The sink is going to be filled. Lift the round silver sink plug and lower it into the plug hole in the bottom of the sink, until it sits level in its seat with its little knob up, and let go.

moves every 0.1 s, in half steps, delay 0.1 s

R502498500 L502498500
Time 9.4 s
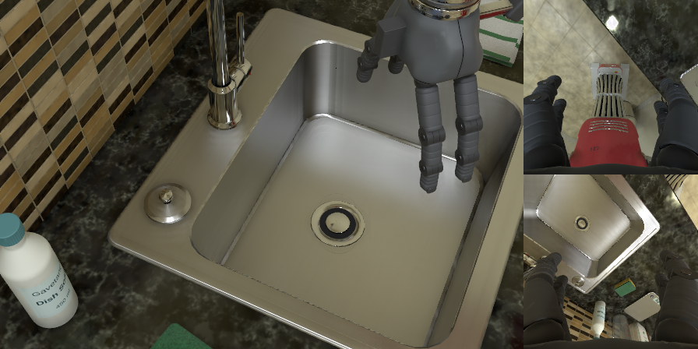C554 R536625357500600500532500405126t518426647i518574647m482574647r482426647e612589377 L565634238500600500468500595126t518574647i518426647m482426647r482574647e626592186

R496502503500502502500t500504500i500496500m500496500r500504500
R487510506499504506500t500507500i500493500m500493500r500507500
R478518510499506508500t500510500i500490500m500490500r500510500
R468526514498508513500t500510500i500490500m500490500r500510500
R460532516499510514500t500509500i500490500m500490500r500510500
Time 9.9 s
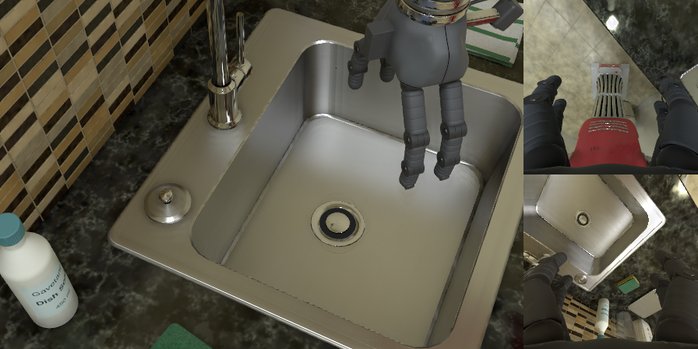C554 R532629358495600500528501404114t518435647i518565647m482565647r482435647e612590378 L565635238500600500468500595126t518574647i518426647m482426647r482574647e626592186

R456536516499510514500t500506500i500490500m500490500r500510500 L502496502
R452538517499510514500t500505500i500489500m500489500r500511500
R453538519499510514500t500505500i500489500m500489500r500511500
R453540519499510514500t500507500i500489500m500489500r500511500
R455538519499510514500t500508500i500489500m500489500r500511500
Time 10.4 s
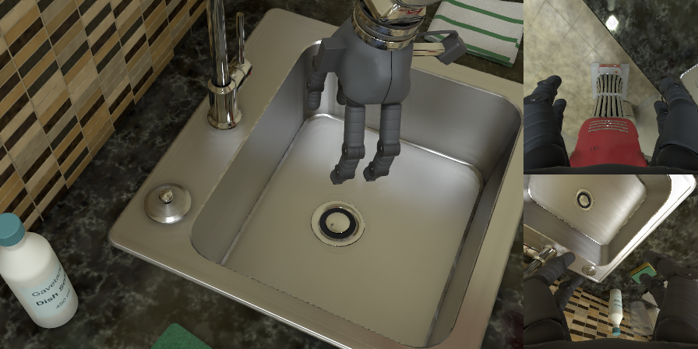C554 R519639363483599500519503402087t518446647i518549647m482549647r482451647e609594381 L565634238500600500468500595126t518574647i518426647m482426647r482574647e626592186

R454538517499510514500t500508500i500489500m500489500r500511500
R452540517499510514500t500508500i500489500m500489500r500511500
R453540519499510514500t500508500i500488500m500488500r500512500
R453538519499510514500t500508500i500488500m500488500r500512500
R453538519499510514500t500509500i500494500m500494500r500506500
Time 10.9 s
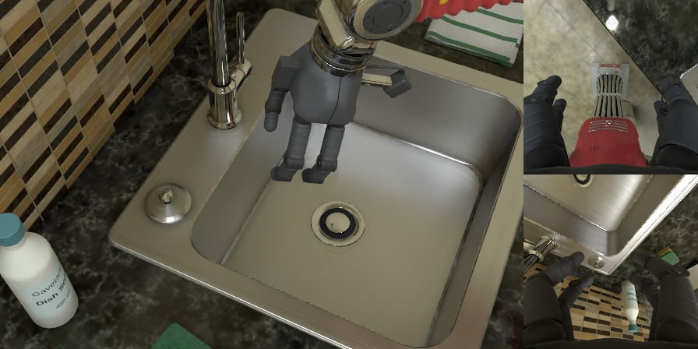C554 R506651368471596501509504400058t518458647i518532647m482532647r482468647e604599383 L565634238500600500468500595126t518574647i518426647m482426647r482574647e626592186

R454538517499510514500t500510500i500495500m500495500r500505500
R454538517499510514500t500511500
R452538517499510514500t500502499i500496499m500496499r500504499
R453540519499510514500t500511497i500483495m500483495r500517495
R453540519499510514500t500503500i500499500m500499500r500501500
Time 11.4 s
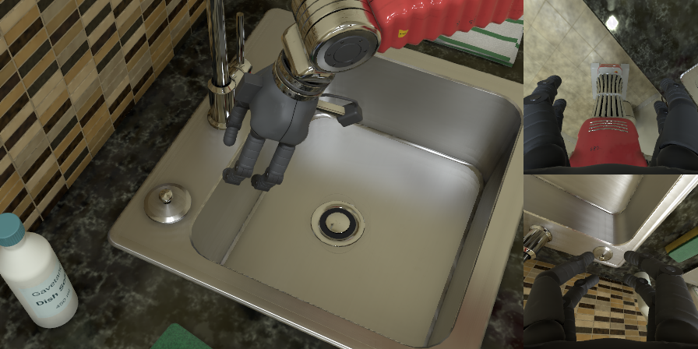C554 R492662373459591503499503400038t518470647i518525647m482525647r482475647e598604383 L565634238500600500468500595126t518574647i518426647m482426647r482574647e626592186

R455538519499510514500t500504499i500496499m500496499r500504499
R453538519499510514500t500499501i500508502m500508502r500492502
R452538517499510514500e473528497
R454538517501510514500
R460534516501508514500
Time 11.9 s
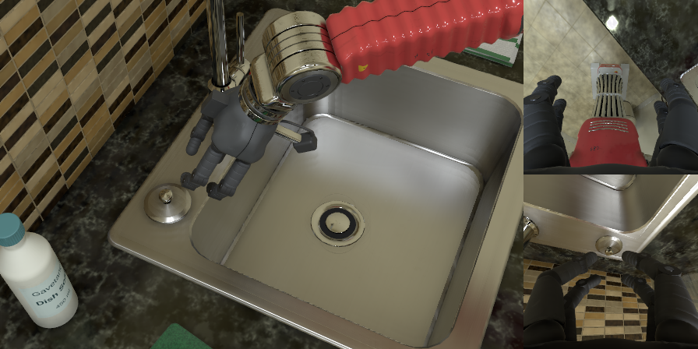C554 R479673378449586506490501401033t518475646i518524646m482524646r482476646e591610381 L565634238500600500468500595126t518574647i518426647m482426647r482574647e626592186

R466526512500506512500
R475518509499504508500
R481512508
R491506504
hold
